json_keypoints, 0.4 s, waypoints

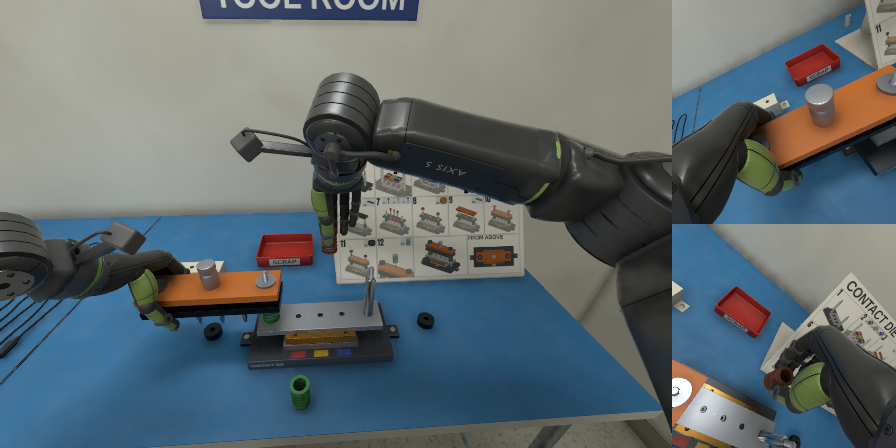R 506 -15 175, -1 -1 -100, 100 0 -1, 18, tips 15 29 124, 21 62 126, 4 63 125, -13 56 122, -27 58 109. L 444 220 87, 1 -29 -96, -100 1 -1, 35, tips 15 -17 124, 20 -72 125, 4 -62 125, -12 -64 121, -28 -64 109. Base. Camera 113 -3 425, 86 -6 -51, -6 -100 0
{"right": {"points": [507.3, -13.8, 295.1, 486.8, -15.1, 175.4, 524.8, -15.1, 174.9], "thumb": [15.0, 29.4, 124.0], "index": [20.8, 62.3, 125.9], "middle": [4.3, 62.7, 125.4], "ring": [-12.5, 56.1, 121.6], "little": [-27.1, 57.6, 108.7]}, "left": {"points": [443.3, 255.2, 201.6, 416.8, 220.5, 86.5, 472.0, 220.2, 87.1], "thumb": [15.2, -16.9, 124.4], "index": [20.2, -72.1, 125.1], "middle": [3.5, -62.1, 125.5], "ring": [-12.4, -63.9, 121.5], "little": [-27.9, -64.5, 109.1]}, "base": [0.0, 0.0, 0.000]}

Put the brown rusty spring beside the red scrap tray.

{"right": {"points": [554.7, 33.9, 218.8, 542.6, 33.4, 98.9, 566.1, 33.5, 98.8], "thumb": [17.0, 47.9, 118.0], "index": [20.9, 50.1, 121.7], "middle": [4.6, 55.8, 122.4], "ring": [-12.6, 56.6, 121.6], "little": [-27.9, 58.5, 109.6]}, "left": {"points": [441.2, 255.4, 205.7, 424.5, 220.6, 90.5, 463.4, 220.6, 91.4], "thumb": [16.4, -37.2, 120.1], "index": [20.8, -62.6, 122.9], "middle": [3.5, -55.1, 122.5], "ring": [-12.1, -60.2, 120.7], "little": [-27.7, -64.9, 109.1]}, "base": [0.6, -0.4, 0.000]}
